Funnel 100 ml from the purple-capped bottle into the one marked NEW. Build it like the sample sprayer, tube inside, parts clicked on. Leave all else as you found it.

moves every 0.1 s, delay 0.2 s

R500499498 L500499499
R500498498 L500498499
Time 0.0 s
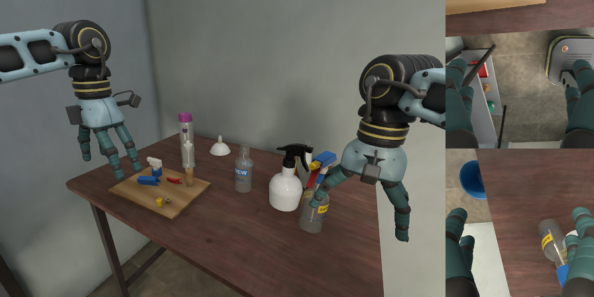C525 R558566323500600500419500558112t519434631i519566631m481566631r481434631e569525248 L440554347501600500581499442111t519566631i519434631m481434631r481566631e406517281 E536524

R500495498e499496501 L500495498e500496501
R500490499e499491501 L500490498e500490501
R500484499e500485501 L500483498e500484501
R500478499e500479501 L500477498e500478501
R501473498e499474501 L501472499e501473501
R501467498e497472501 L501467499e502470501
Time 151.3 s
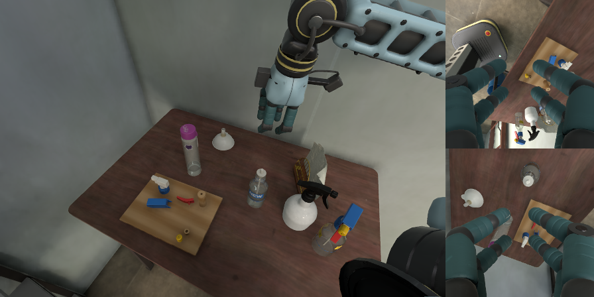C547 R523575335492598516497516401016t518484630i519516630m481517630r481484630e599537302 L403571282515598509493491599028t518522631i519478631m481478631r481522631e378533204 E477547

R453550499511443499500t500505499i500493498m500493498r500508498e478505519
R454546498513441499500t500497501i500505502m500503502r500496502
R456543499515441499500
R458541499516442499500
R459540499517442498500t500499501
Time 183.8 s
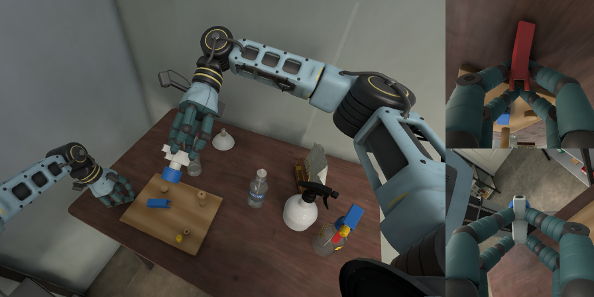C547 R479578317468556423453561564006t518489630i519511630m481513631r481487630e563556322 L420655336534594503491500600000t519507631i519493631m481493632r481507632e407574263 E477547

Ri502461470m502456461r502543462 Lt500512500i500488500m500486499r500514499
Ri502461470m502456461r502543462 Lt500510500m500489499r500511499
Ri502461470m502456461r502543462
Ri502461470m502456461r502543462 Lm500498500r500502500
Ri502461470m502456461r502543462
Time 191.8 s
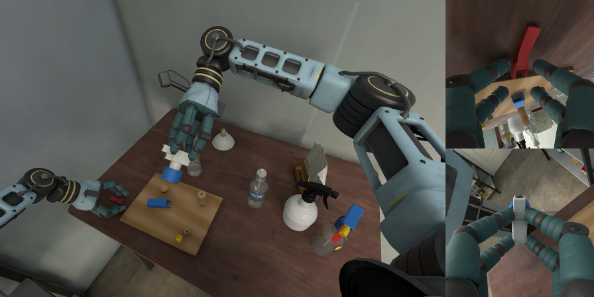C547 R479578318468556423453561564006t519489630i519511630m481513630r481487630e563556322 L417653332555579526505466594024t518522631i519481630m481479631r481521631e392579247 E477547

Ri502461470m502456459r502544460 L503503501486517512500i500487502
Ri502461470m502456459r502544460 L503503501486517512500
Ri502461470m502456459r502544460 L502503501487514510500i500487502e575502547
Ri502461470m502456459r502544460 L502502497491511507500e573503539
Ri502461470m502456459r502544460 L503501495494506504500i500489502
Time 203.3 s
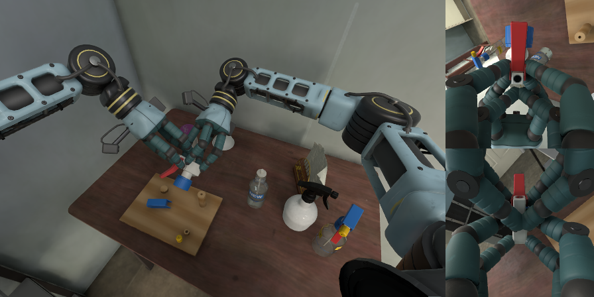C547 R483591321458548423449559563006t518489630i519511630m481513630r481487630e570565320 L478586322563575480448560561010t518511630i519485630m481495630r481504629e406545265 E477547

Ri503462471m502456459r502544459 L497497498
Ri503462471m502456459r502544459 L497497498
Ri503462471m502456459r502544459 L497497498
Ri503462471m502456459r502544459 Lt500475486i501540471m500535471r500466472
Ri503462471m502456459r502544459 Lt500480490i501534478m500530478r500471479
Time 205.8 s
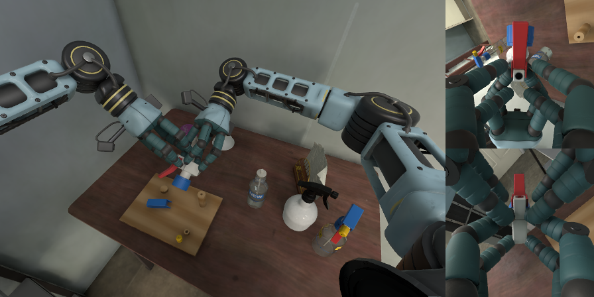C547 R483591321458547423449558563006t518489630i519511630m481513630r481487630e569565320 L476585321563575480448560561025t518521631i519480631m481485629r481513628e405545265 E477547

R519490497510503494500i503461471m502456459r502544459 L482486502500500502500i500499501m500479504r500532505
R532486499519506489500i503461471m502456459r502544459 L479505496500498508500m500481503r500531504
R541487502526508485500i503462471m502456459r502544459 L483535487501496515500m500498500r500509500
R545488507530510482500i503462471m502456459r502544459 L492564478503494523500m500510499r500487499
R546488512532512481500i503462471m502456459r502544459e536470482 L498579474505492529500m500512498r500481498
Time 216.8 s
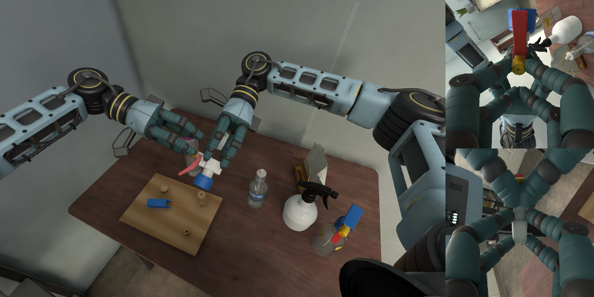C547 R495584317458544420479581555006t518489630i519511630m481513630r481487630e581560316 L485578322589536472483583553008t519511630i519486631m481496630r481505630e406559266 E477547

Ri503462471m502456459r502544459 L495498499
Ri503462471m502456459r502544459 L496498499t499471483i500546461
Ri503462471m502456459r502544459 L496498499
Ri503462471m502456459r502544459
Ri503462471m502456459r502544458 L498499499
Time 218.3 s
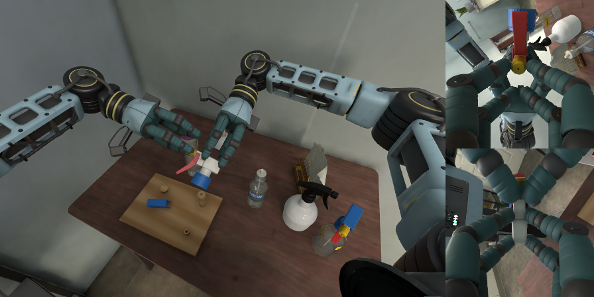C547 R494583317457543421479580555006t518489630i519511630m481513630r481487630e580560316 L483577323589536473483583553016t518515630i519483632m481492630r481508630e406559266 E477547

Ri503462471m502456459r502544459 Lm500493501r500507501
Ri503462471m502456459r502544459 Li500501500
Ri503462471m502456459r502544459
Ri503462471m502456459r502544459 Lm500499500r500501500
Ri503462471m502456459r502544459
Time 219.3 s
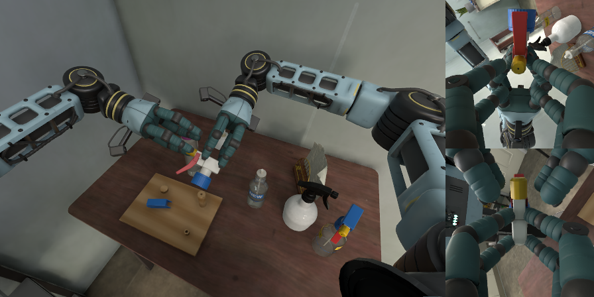C547 R494583317457543421479580555006t518489630i519511630m481513630r481487630e580560316 L483577323589536473483583553027t518522631i519478631m481479631r481521631e406558266 E477547

R525503514524492502500i503462471m502456459r502544459 L483510505489489502500t500515500i500485500m500485500r500515500
R531504516532488502500i503462471m502456459r502544459 L498532502479477505500t500524500i500476500m500476500r500524500
R532504517538484502500i503462471m502456459r502544459e514482493 L515549498469468505500e477514481
R532504517540481500500i503462471m502456459r502544459 L523553495464463504500
R530504516540478498500i503462471m502456459r502544459 L525550494462461501500
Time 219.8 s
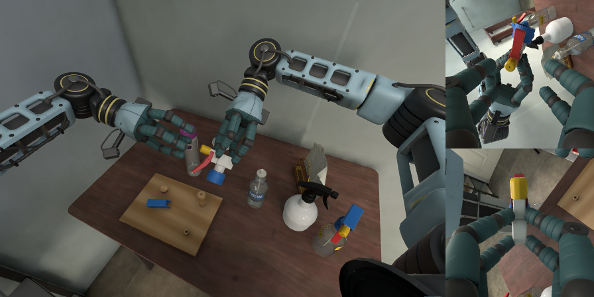C547 R502585322463562431471563572006t518489630i519511630m481513630r481487630e584558315 L479581325591536480474588539061t518539632i519462632m481463632r481537632e403559264 E477547

R529504516539477496500i503462471m502456459r502544459 L525547493461461498500
R529505515538475495500i503462471m502456459r502544459 L524544493460461495500
R529506515537474493500i503462471m502456459r502544459 L524542493460461492500
R531511516536473490500i503462471m502456459r502544459 L524541493461461488500
R532516517534474488500i503462471m502456459r502544459 L525540493462462486500
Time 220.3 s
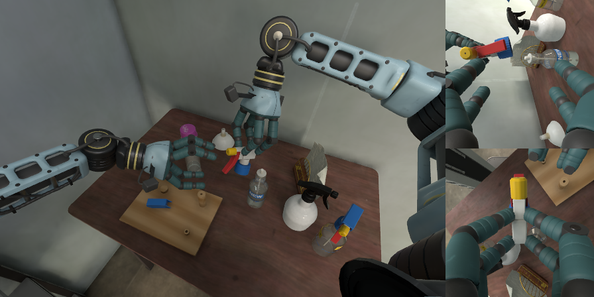C547 R515588330481591464448521583006t518489630i519511630m481513630r481487630e590552312 L489601324594533511471592474075t518546631i519454631m481455631r481545631e396564257 E477547

R527525514527479489500i503462471m502456459r502544459 L524540494462463482500
R518531509518485492500i503462471m502456459r502544459 L525541494463464480500
R509528504i503462471m502456459r502544459 L525542494465465477500
R503518500504496498500i503462471m502456459r502544459 L526542494467466476500
R500507499i503462471m502456459r502544459 L526541495470469475500
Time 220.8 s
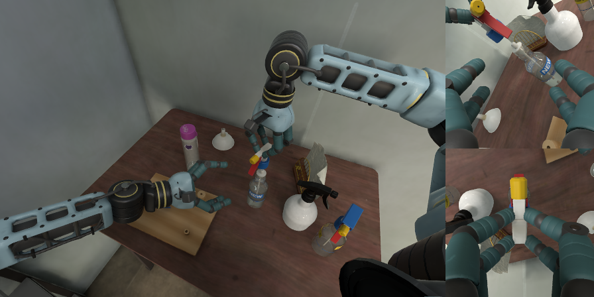C547 R526597337499600499426500567006t518489630i519511630m481513630r481487630e595552307 L499616324587527542515566426076t518546631i519454631m481455631r481545631e395574254 E477547

Ri503462471m502456459r502544459 L525539495474472475500
Ri503462471m502456459r502544459 L526540496477474475500
Ri503462471m502456459r502544459 L526541499480476476500
Ri503462471m502456459r502544459 L527538504484480479500
Ri503462471m502456459r502544459 L527531510488485484500
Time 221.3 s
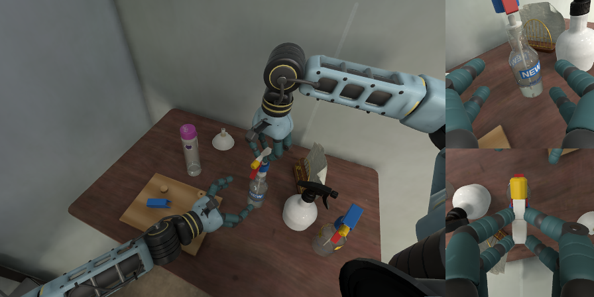C547 R526600337500600501425499566006t518489630i519511630m481513630r481487630e596553307 L510632323574520565561522424076t518546631i519454631m481455631r481545631e408603241 E477547

Ri503462471m502456459r502544459 L521520510493491490500
Ri503462471m502456459r502544459 L512510507
Ri503462471m502456459r502544459
Ri503462471m502456459r502544459
Ri503462471m502456459r502544459 L499500499500499500500
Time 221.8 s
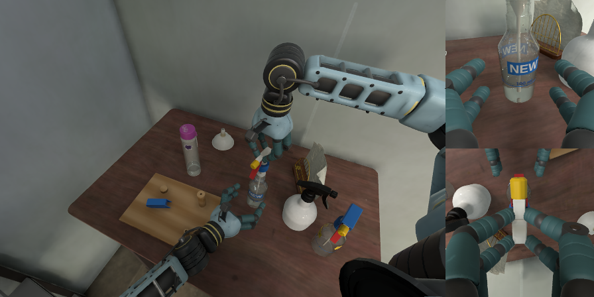C547 R526600337500600501425499566006t518489630i519511630m481513630r481487630e596553307 L518642326566517573574500433076t518546631i519454631m481455631r481545631e429618231 E477547

Ri503462471m502456459r502544459
Ri503462471m502456459r502544459
Ri503462471m502456459r502544459 L500499499
Ri503462471m502456459r502544459 L502499502
Ri503462471m502456459r502544459 L507499508
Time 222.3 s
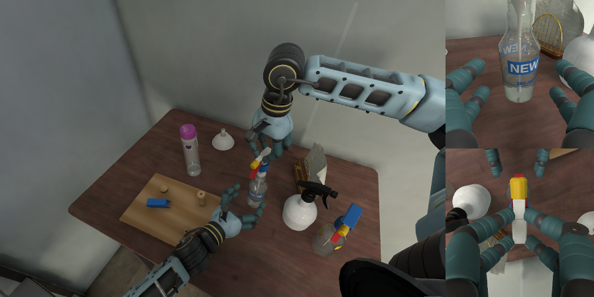C547 R526600337500600501425499566006t518489630i519511630m481513630r481487630e596553307 L518642327565517574575500434076t518546631i519454631m481455631r481545631e431618230 E477547

Ri503462471m502456459r502544459 L513500514
Ri503462471m502456459r502544459 L518502519
Ri503462471m502456459r502544459 L519503520
Ri503462471m502456459r502544459 L516503516
Ri503462471m502456459r502544459 L510502511
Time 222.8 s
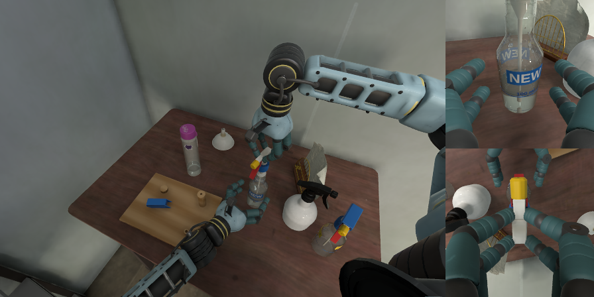C547 R526600337500600501425499566006t518489630i519511630m481513630r481487630e596553307 L522642331566517574575500434076t518546631i519454631m481455631r481545631e435617234 E477547

Ri503462471m502456459r502544459 L505500505
Ri503462471m502456459r502544459
Ri503462471m502456459r502544459
Ri503462471m502456459r502544459 Lt500496500i500504500m500505500r500495500
Ri503462471m502456459r502544459
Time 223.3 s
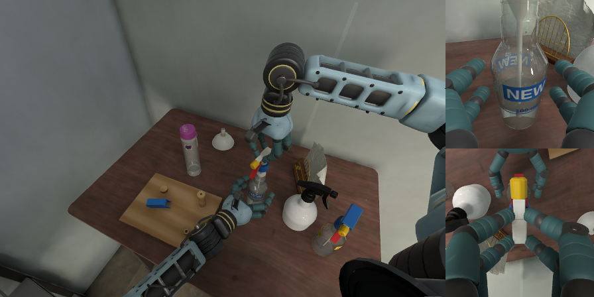C547 R526600337500600501425499566006t518489630i519511630m481513630r481487630e596553307 L525643335565517574575500434076t518546631i519454631m481455631r481545631e441616238 E477547

Ri503462471m502456459r502544459 Lt500496500i500504500r500495500
Ri503462471m502456459r502544459 Lt500496500i500504500m500505500r500495500
Ri503462471m502456459r502544459 Lt500496500i500504500m500505500r500495500
Ri503462471m502456459r502544459 Lt500495500i500504500m500505500r500495500
Ri503462471m502456459r502544459 Lt500495500i500505500m500505500r500495500
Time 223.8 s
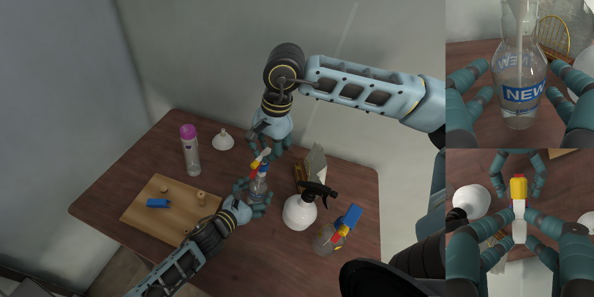C547 R526600337500600501425499566006t518489630i519511630m481513630r481487630e596553307 L525643335565517574575500434066t518541631i519459631m481460631r481540631e441616238 E477547

Ri503462471m502456459r502544459 Lt500495500m500505500r500495500
Ri503462471m502456459r502544459 Lt500495500i500505500m500500499r500495500
Ri503462471m502456459r502544459 Lt500499500i500501500m500501500r500499500
Ri503462471m502456459r502544459 Lt500489498i500518497m500518497r500483497
Ri503462471m502456459r502544459 Lt500476493i500538488m500539488r500463488
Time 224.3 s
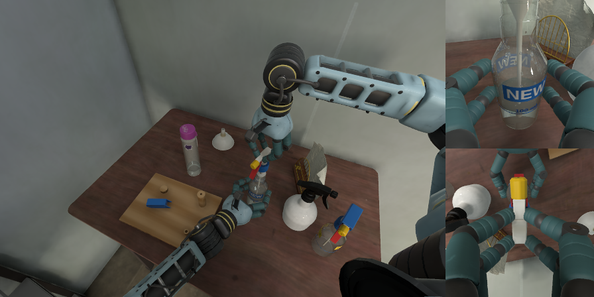C547 R526600337500600501425499566006t518489630i519511630m481513630r481487630e596553307 L525643335565517574575500434055t518535631i519463631m481463631r481535631e441616238 E477547

Ri503462471m502456459r502544459 Lt500465486i500553475m500553474r500449474
Ri503462471m502456459r502544459 Li500551475
Ri503462471m502456459r502544459 Lt500465486i500552474m500552473r500449473
Ri503462471m502456459r502544459 Li500552473
Ri503462471m502456459r502544459 Lr500450473
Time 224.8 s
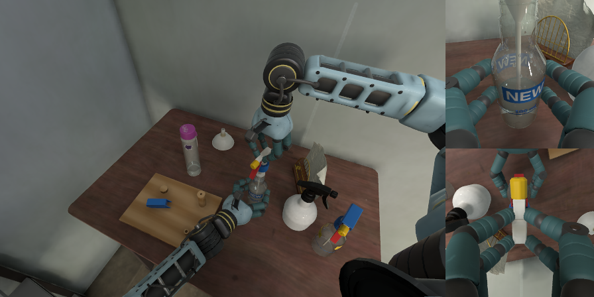C547 R526600337500600501425499566006t518489630i519511630m481513630r481487630e596553307 L526643335565517574575500434049t518531630i519466631m481466631r481532631e441616238 E477547

Ri503462471m502456459r502544459
Ri503462471m502456459r502544459
Ri503462471m502456459r502544459
Ri503462471m502456459r502544459
R499502497501500499500i503462471m502456459r502544459
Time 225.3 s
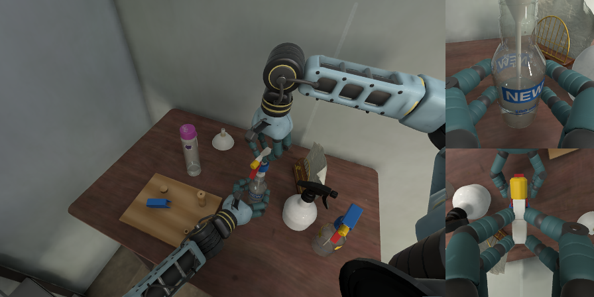C547 R526600337500600501425499566006t518489630i519511630m481513630r481487630e596553307 L526643335565517574575500434049t518531630i519466631m481466631r481531631e441616238 E477547

R497505496502500497500i503462471m502456459r502544459
R497509496i503462471m502456459r502544459
R497513497i503462471m502456459r502544459
R498514498501500499500i503462471m502456459r502544459
R499514498i503462471m502456459r502544459
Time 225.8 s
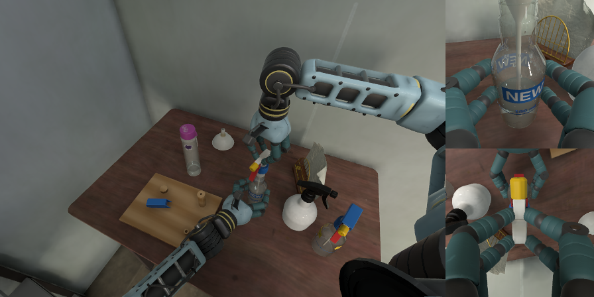C547 R525602336502600502425500566006t518489630i519511630m481513630r481487630e595553308 L526643335565517574575500434049t518531630i519466631m481466631r481531631e441616238 E477547

R500511498i503462471m502456459r502544459
R500508498i503462471m502456459r502544459
Ri503462471m502456459r502544459
Ri503462471m502456459r502544459
Ri503462471m502456459r502544459
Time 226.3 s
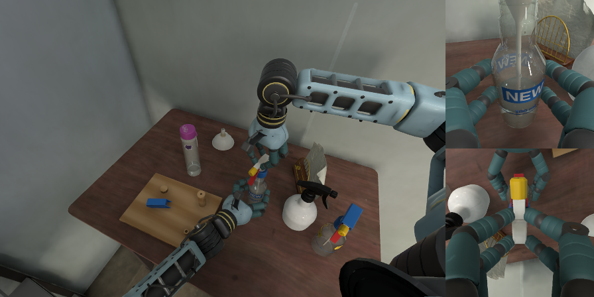C547 R525606336503600503425500566006t518489630i519511630m481513630r481487630e595555308 L525643336565517574575500434049t518531630i519466631m481466631r481531631e441616238 E477547

Ri503462471m502456459r502544458
Ri503462471m502456459r502544458
Ri503462471m502456459r502544459
Ri503462471m502456459r502544459
R500503500i503462471m502456459r502544459
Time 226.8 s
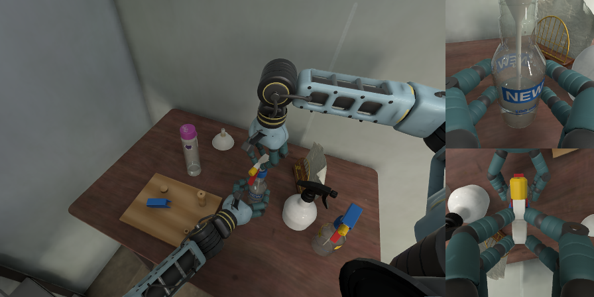C547 R525606337503600503425500566006t518489630i519511630m481513630r481487630e595555308 L526643336565517574575500434049t518531630i519466631m481466631r481531631e441616238 E477547

R500503500500504500500i503462471m502456459r502544459
R499503500500513500500i503462471m502456459r502544459
R499503499500521500500i503462471m502456459r502544459e498498502
R498503498500525500500i503462471m502456459r502544459
R499501498500523500500i503462471m502456459r502544459
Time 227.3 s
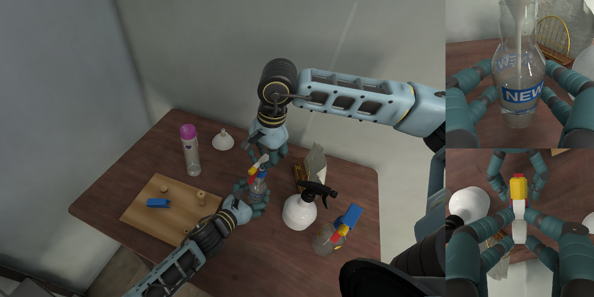C547 R525606337503600503430500571006t518489630i519511630m481513630r481487630e595555308 L526643336565517574575500434049t518531630i519466631m481466631r481531631e441616238 E477547

R499498497501518500500i503462471m502456459r502544459
R500498497500511500500i503462471m502456459r502544459
R501499498500503500500i503462471m502456459r502544459
R501499499500496500500i503462471m502456459r502544459
R501500499500488499500i503462471m502456459r502544459
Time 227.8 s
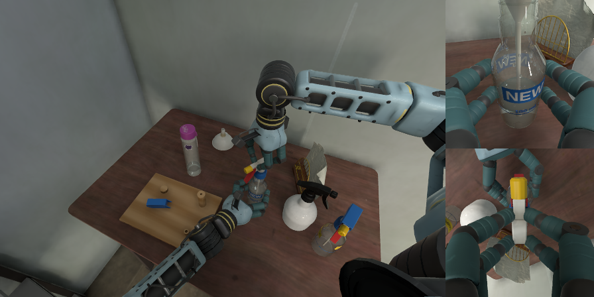C547 R525607336503600502450500587006t518489630i519511630m481513630r481487630e595555308 L526643335565517574575500434049t518531630i519466631m481466631r481531631e441616238 E477547

R500499500500481499500i503462471m502456459r502544459
R500499500500475500500i503462471m502456459r502544459
R499499500500475500500i503462471m502456460r502544459 L499500499
R499500499501482500500i503462471m502456460r502544459
Ri503462471m502456460r502544459
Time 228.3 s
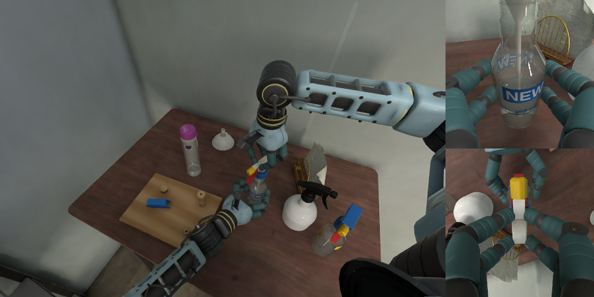C547 R525607336503600502433500575006t518489630i519511630m481513630r481487630e595555308 L526643335565517574575500434049t518531630i519466631m481466631r481531631e441616238 E477547

R499501498i503462471m502456459r502544459
Ri503462471m502456459r502544459
Ri503462471m502456460r502544459
Ri503462471m502456460r502544459
R499499499i503462471m502456460r502544459
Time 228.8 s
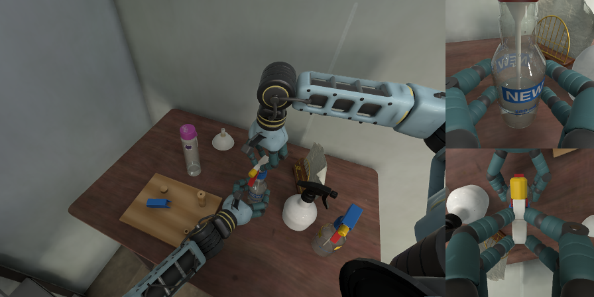C547 R525608336503600503425500566006t518489630i519511630m481513630r481487630e595555308 L526643336565517574575500434049t518531630i519466631m481466631r481531631e441616238 E477547

Ri503462471m502456460r502544459
Ri503462471m502456460r502544459
Ri503462471m502456460r502544459
R499499499i503462471m502456460r502544459
Ri503462471m502456460r502544459
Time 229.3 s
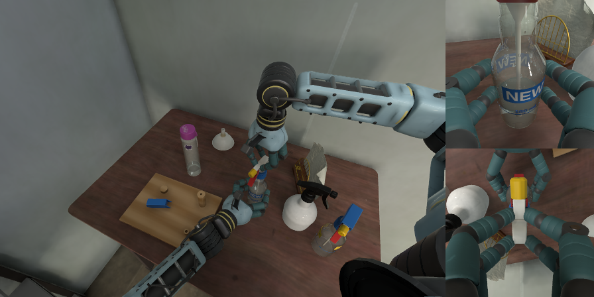C547 R525608336503600504425500566006t518489630i519511630m481513630r481487630e595555308 L526643336565517574575500434049t518531630i519466631m481466631r481531631e441616238 E477547

Ri503462471m502456460r502544459
Ri503462471m502456460r502544459
Ri503462471m502456460r502544459
Ri503462471m502456460r502544459
Ri503462471m502456460r502544459
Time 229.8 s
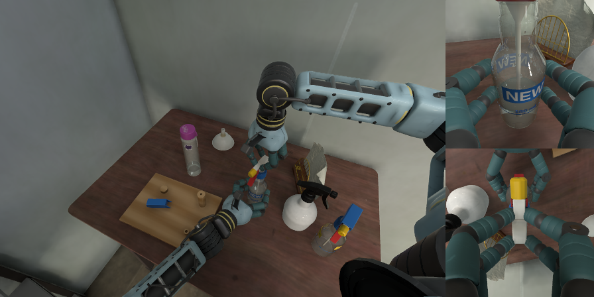C547 R525608336503600504425500566006t518489630i519511630m481513630r481487630e595555308 L526643336565517574575500434049t518531630i519466631m481466631r481531631e441616238 E477547

R499501499i503462471m502456460r502544459
R499503499i503462471m502456460r502544459
R499506499i503462471m502456460r502544459
R500507499i503462471m502456460r502544459
R500506499i503462471m502456460r502544459
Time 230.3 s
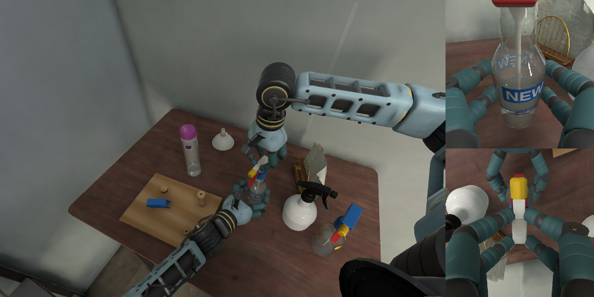C547 R525608336503600504425500566006t518489630i519511630m481513630r481487630e595555308 L526643336565517574575500434049t518531630i519466631m481466631r481531631e441616238 E477547

R500503498500501500500i503462471m502456460r502544459
R500501498500510500500i503462471m502456460r502544459
R500501499500524500500i503462471m502456460r502544459
R500501499500542500500i503462471m502456460r502544459
R500501499500556500500i503462471m502456460r502544459e497497503
